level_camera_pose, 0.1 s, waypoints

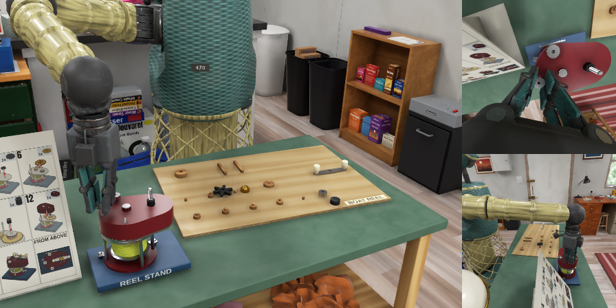R -241 464 781, 0 100 0, 100 0 -9, 16. Camera 631, 1 42 91, 100 -2 0
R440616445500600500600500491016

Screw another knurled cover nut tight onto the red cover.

R440617445500600499600500491008
